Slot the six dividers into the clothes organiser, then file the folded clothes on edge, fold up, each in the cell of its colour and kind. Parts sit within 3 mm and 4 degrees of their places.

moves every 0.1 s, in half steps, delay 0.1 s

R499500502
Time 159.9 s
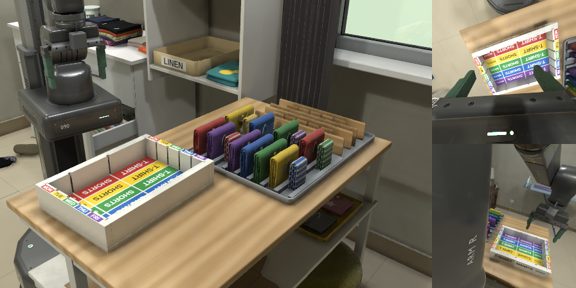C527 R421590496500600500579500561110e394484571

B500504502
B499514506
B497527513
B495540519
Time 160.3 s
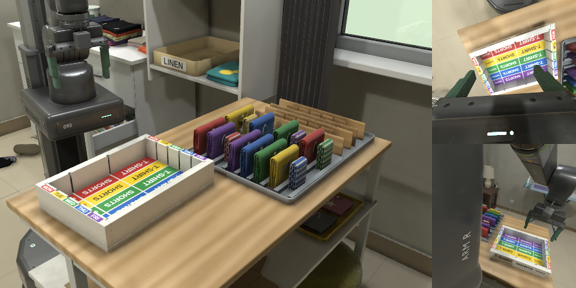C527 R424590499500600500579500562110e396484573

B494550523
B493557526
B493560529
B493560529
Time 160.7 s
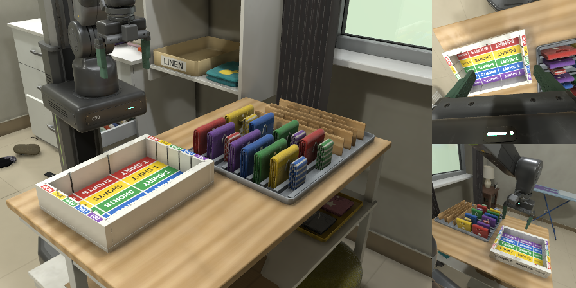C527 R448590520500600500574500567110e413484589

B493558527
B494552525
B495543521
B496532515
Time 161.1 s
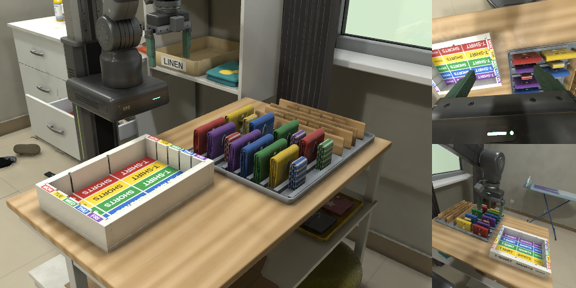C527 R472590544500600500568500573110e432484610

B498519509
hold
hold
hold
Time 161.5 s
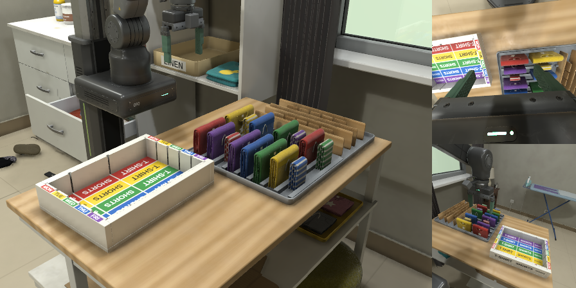C527 R479590551500600500566500575110e438484619

hold
R501498503
hold
hold
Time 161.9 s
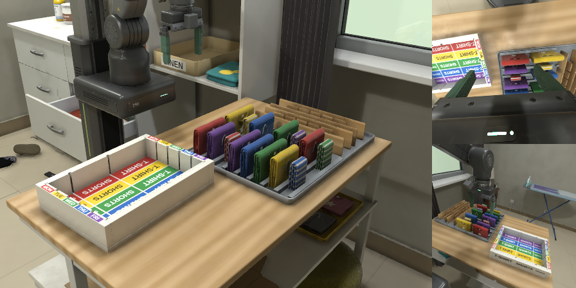C527 R478590550500600500566500575110e438484618

R517502507500500500460
R539506515500500500460
R569510523500500500460
R589514527
R600518532500498500460
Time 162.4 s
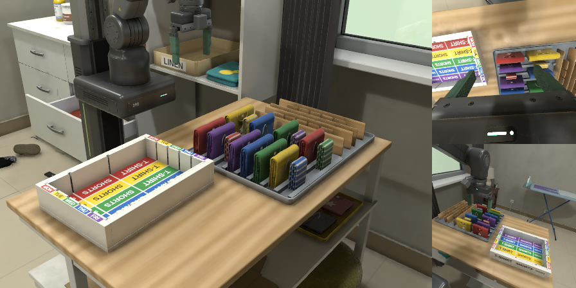C527 R487591553500600500567500575106e442484618

R601520534501498498460
R601522534501500498460
R600524532499500497473
R600526532
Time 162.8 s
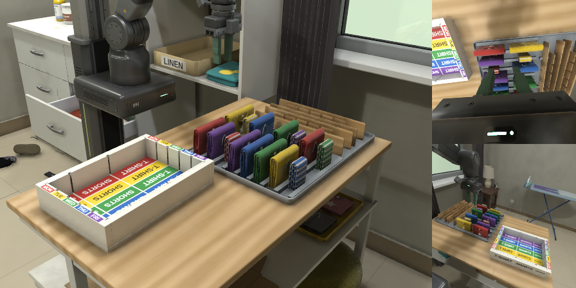C527 R509595560499600500566500575026e453487615

R597528533
R597532533
R596536530
R594540529
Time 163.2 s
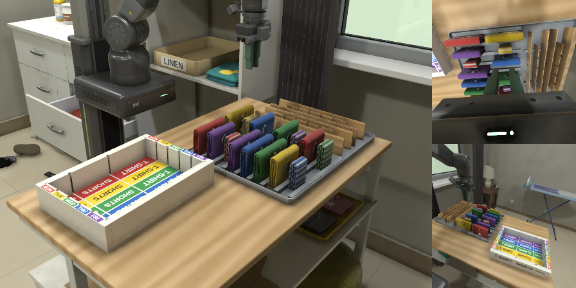C527 R531602567500600500566500575018e468493614

R590546530
R585554530
R578562527
R565574521501498498500
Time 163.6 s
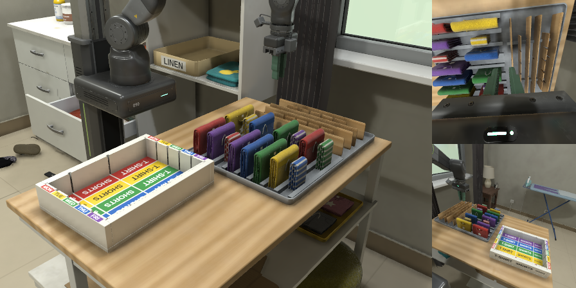C527 R551613574500600500566500575018e484503614

R552580516
R528568510
R511548505
R500522500
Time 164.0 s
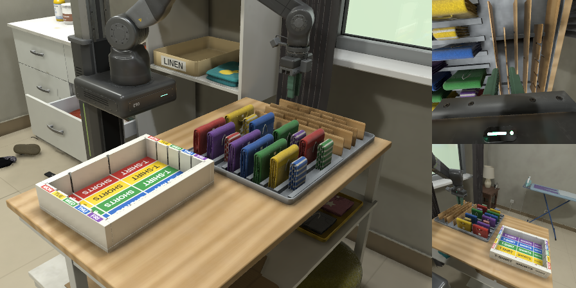C527 R563629578500600500565500576018e498514613

R498506499500500500500
hold
hold
hold
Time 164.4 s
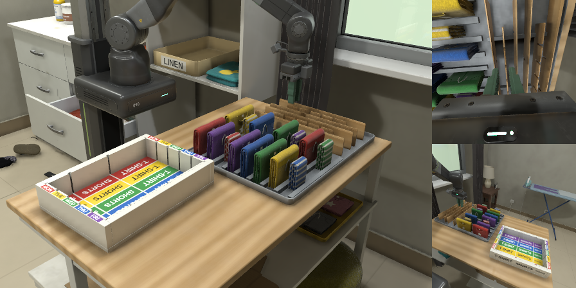C527 R563632578500600500565500576018e499516613

hold
R496496500
R494494499
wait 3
R510508491
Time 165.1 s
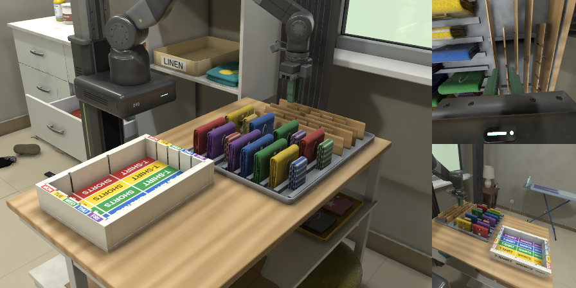C527 R563632578500600500565500576018e499515613

R522520483
R529542478
R528558480
R519568486
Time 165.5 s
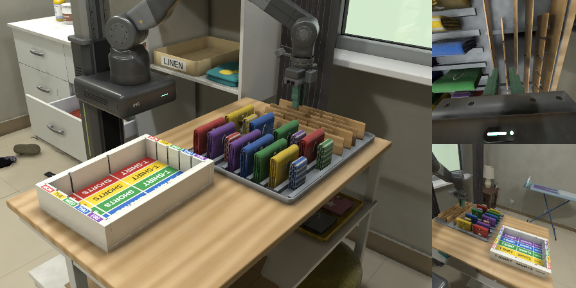C527 R567637575500600500565500576018e503521611

R507566494
R500550500
R497530501
R498512499
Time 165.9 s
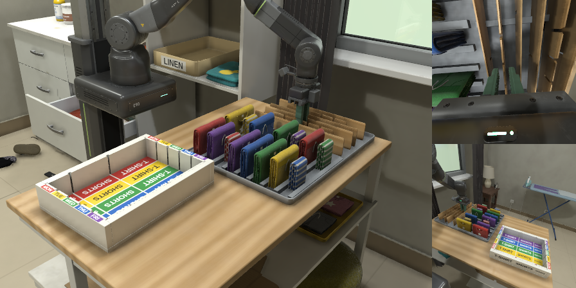C527 R570651573500600500565500576018e510530608

R498502499500502500500
hold
R497498501
hold
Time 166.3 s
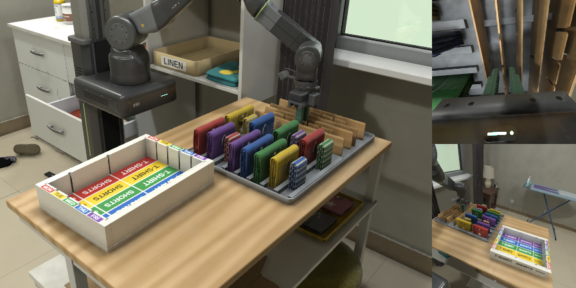C527 R570652573500600500566500575018e511531608

hold
R498498499501500498482
hold
hold
hold
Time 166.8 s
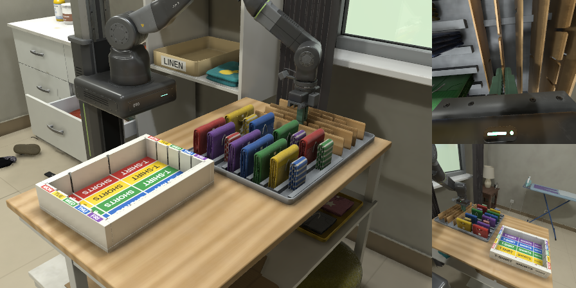C527 R570652573500600500566500575003e511531608

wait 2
R497478501
R497456501
R497428501
R493408497
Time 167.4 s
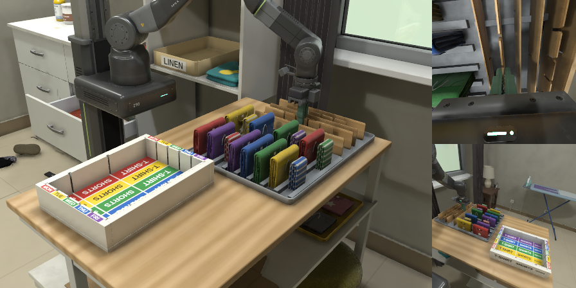C527 R570648573500600500566500575003e509529608

R473410482
R449428463
R429452448
R419472441499498502500
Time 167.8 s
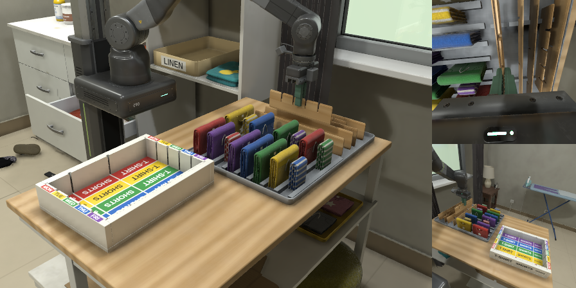C527 R565630569501600500566499575003e500518608

R414486437
R412492436
R412496436
R414498437
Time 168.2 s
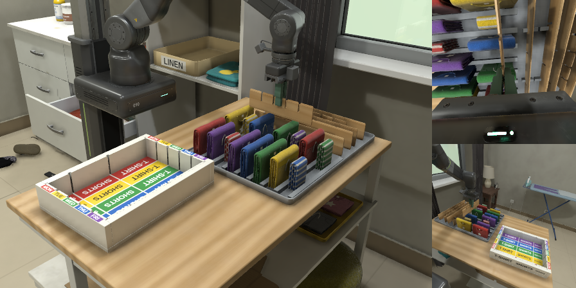C527 R547627555500600500565500576003e490511601

R414498437
R412498436500498500500
R412498436
R414498437
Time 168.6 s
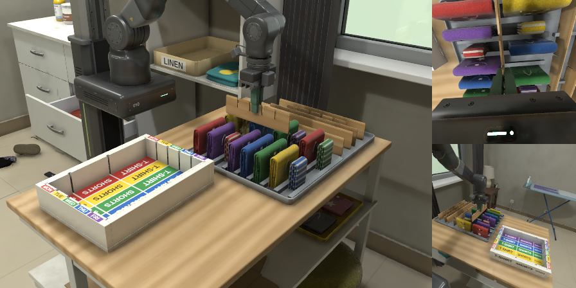C527 R528626541500600500565500576003e481508594

R414498437
R414498437
R413498439498498499500
R413500439
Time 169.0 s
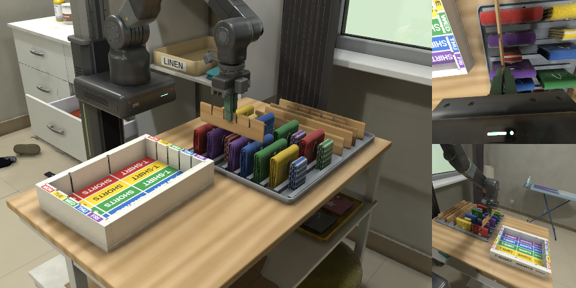C527 R509626526500600501564499576003e473507586

R411500438
R414498437499500502500
R414498437
R414498437499498502500
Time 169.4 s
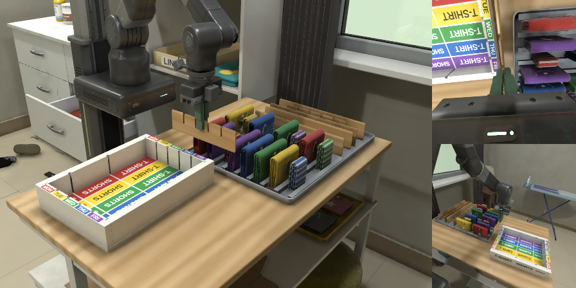C527 R490626512501600500564499577003e464507577

R413498439
R415498440
R415498440
R416498438
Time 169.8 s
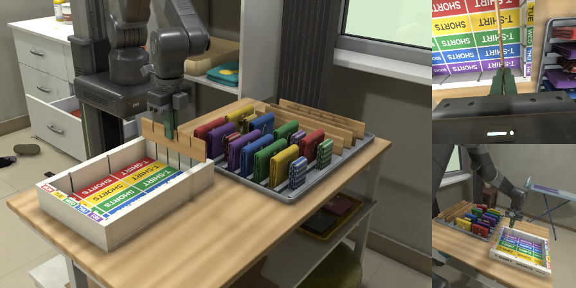C527 R472626498500600500563500578003e455510569

R414500437
R413500439498498499500
R415500440
R417502440
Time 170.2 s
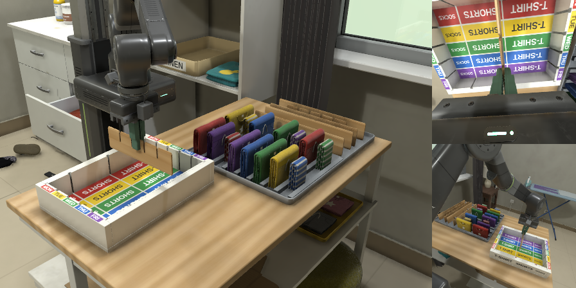C527 R453627484500600500562500578003e446515560

R417512440
R423520445
R448526465
R474528485499500502500
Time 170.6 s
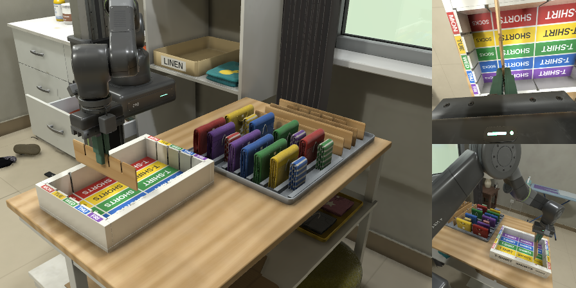C527 R435629470501600500562499578003e438523550

R493516495
R500504500
hold
hold
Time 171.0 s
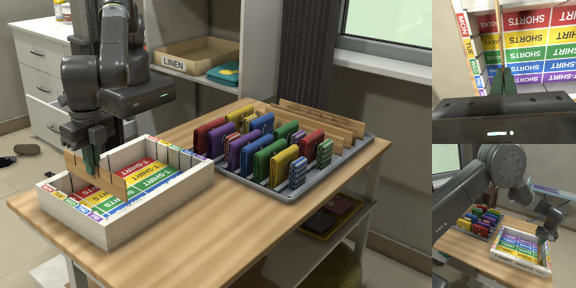C527 R432634467500600500562500578003e437527547

hold
R500498504
R502498505
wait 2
R500498504
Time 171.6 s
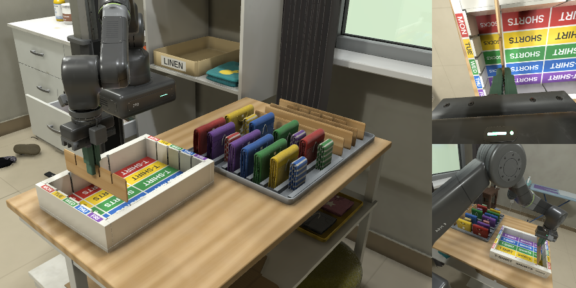C527 R432634468500600500562500578003e437527547

hold
hold
R504502502
R506508502
R503514503
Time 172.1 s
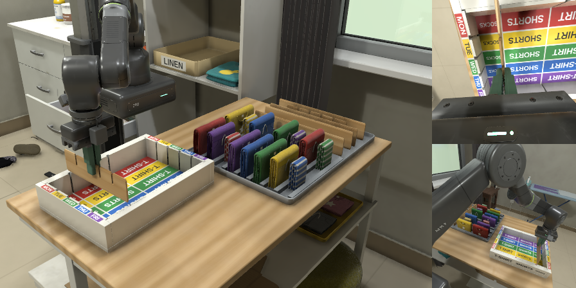C527 R432634468500600500562500578003e437527547

R501514503
R499508502
hold
hold
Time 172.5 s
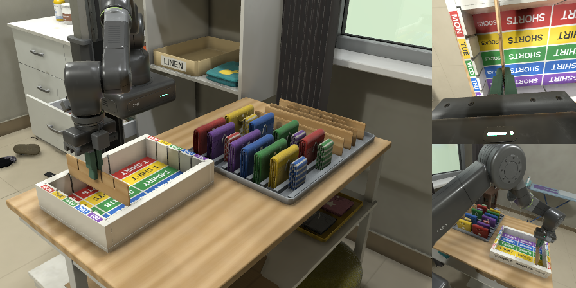C527 R433637468500600500562500578003e437528546

R499514502
R499534502
R501548503
R501548503
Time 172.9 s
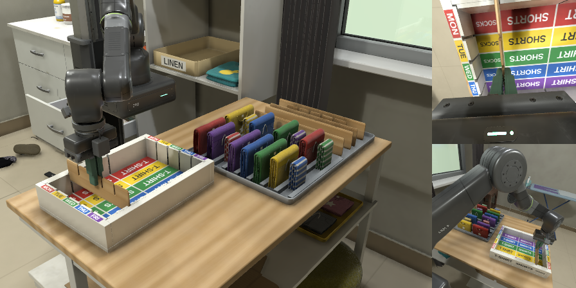C527 R433642468500600500562500578003e437530545

R500542504
R500528504500500500515
R500514504
hold
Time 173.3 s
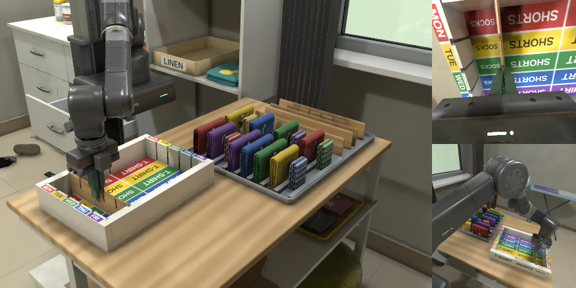C527 R433651468500600500562500578003e438535542

hold
hold
hold
hold
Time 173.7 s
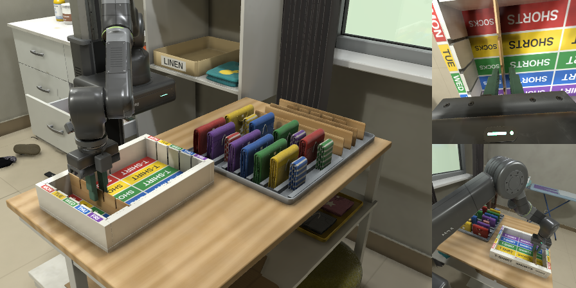C527 R433651468500600500562500578018e438536542

R499498502
R499494502
R499478502
R503456503
R517432516
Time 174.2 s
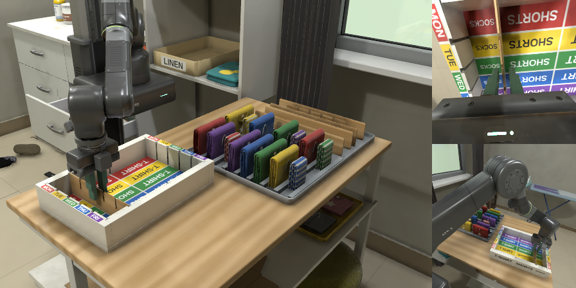C527 R433649468500600500562500578018e438535542

R534420532
R554432551
R572456566
R582474572500502500500
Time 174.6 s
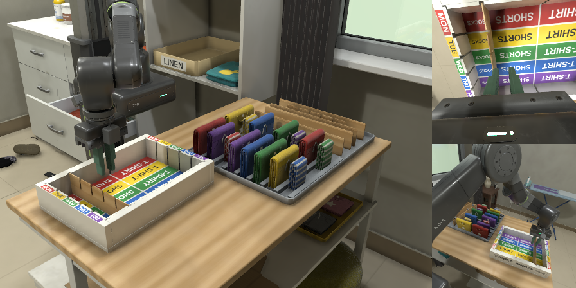C527 R440635474500600500562500578018e441523551

R584486573
R583492575
R583496575501500498500
R583498575
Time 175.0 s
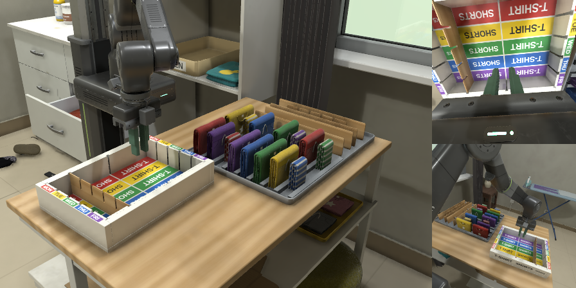C527 R458631490499600500563501578018e450514562

R583498575
R584498573
R584498573500502500500
R585498576
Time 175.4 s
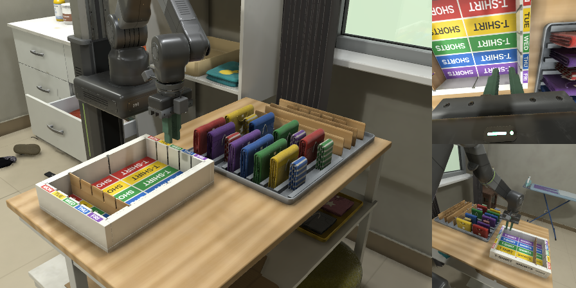C527 R476631506500600500563500578018e458509572

R585498576
R583498575
R581498574
R584500573501502498500
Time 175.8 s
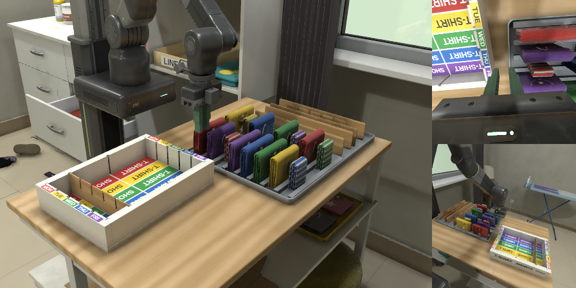C527 R495631522500600500563501577018e467506582

R584500573
R583498575
R581498574
R582498572
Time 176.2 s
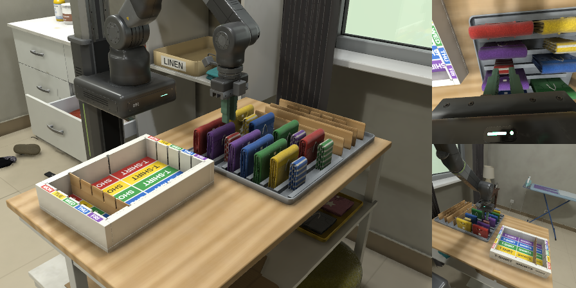C527 R513631538500600500564500577018e476505591

R584500573
R583500575500502500500
R582498572
R582498572
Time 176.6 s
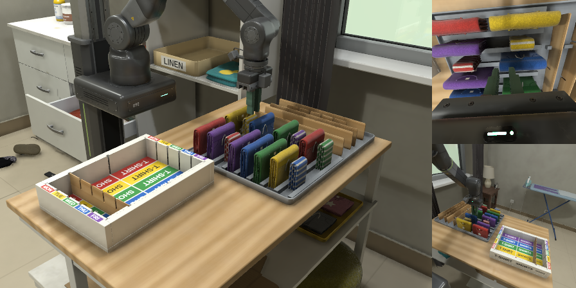C527 R532631555500600499565501576018e484507600

R582498572
R581498574
R582498572
R582500572501502498500
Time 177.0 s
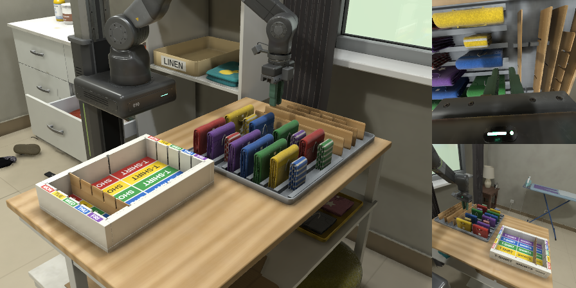C527 R550631571499600499565501576018e492510609

R582500572
R580500571
R576502567
R558504553
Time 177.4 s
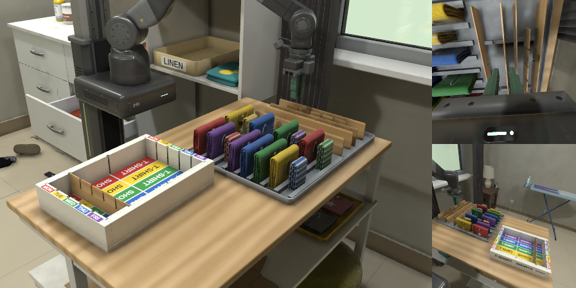C527 R568631587500600499566501575018e501516618

R539504536
R519500517
hold
hold
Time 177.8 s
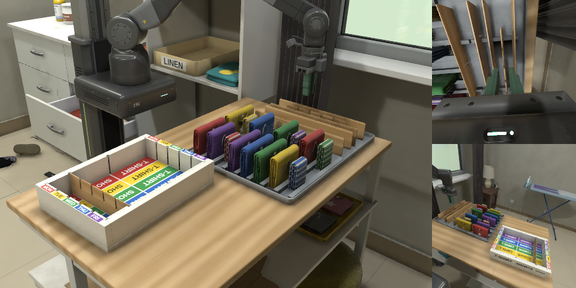C527 R578632595500600499566501575018e506521623

hold
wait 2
R496498498
R494498498
hold
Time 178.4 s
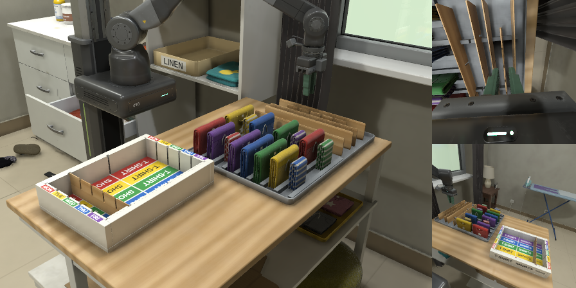C527 R578632595500600500566500575018e506521622

hold
hold
R509506489
R519518480
R527540472
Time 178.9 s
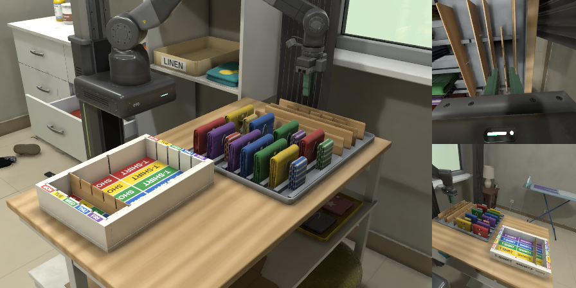C527 R578633594500600499566500575018e507522622

R529558473
R519566482
R505564493
R498548499
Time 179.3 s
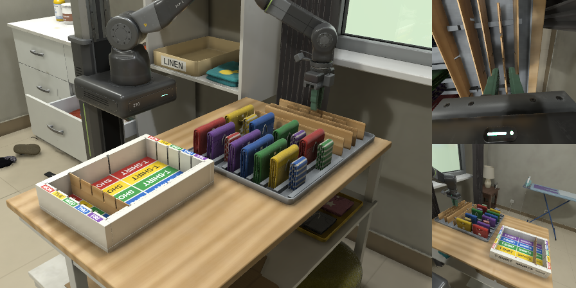C527 R584644589500600500566500575018e514533618

R497530501
R498512499
hold
hold
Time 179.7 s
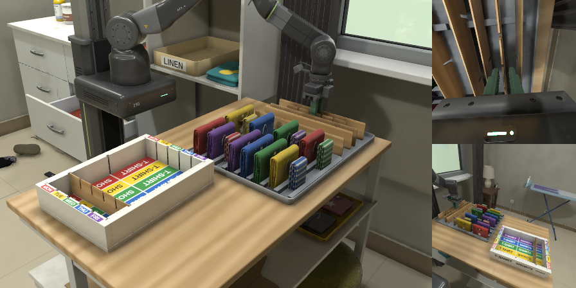C527 R584652589500600500566500575018e516537618

hold
R497498501500500500482
hold
hold
hold
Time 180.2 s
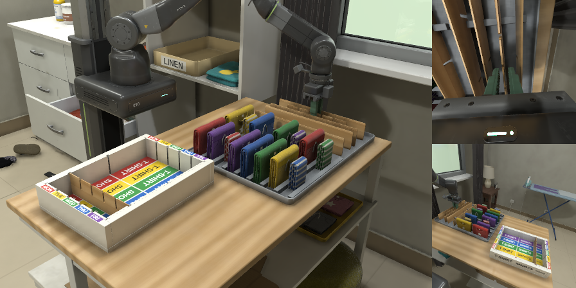C527 R584652589500600500566500575005e516537618

hold
hold
R496478498
R496454498
R498424499
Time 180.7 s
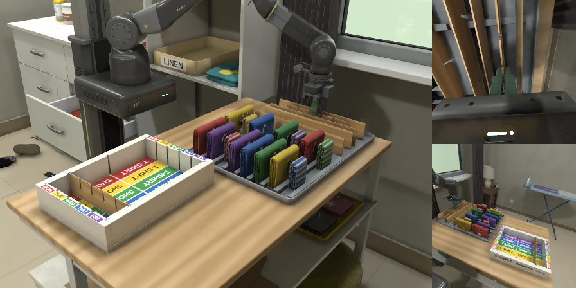C527 R584651589500600500566500575003e516536618

R493406497
R471410481
R445428461
R425454446
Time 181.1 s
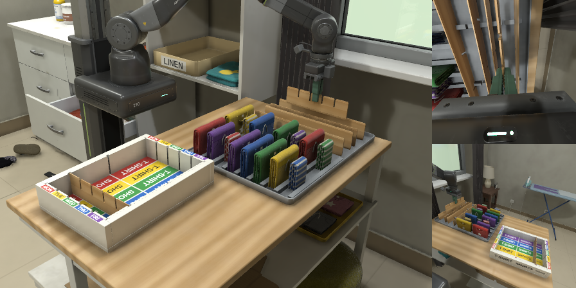C527 R582633587500600499566500576003e509525618

R414474441
R411488438
R409492437500498500500
R409496437
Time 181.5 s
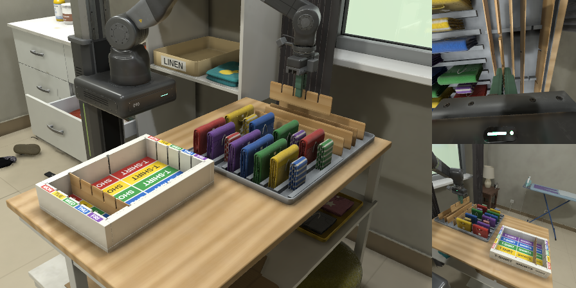C527 R565627575500600500566500576003e498515612

R409498437
R410498435
R410498435
R409498437
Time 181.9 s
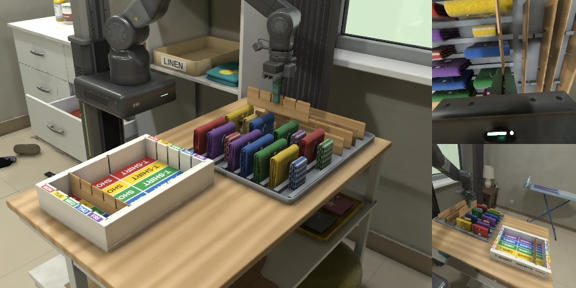C527 R545626560501600500565500576003e489509604

R411498438499498502500
R411498438
R409500437
R409498437500500500500
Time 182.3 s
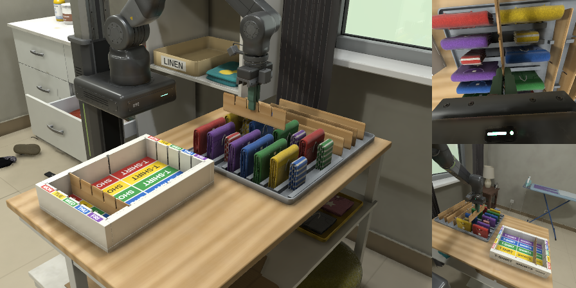C527 R526626546500600500564500577003e480505597

R412498436500498500500
R411498438
R411498438
R409498437
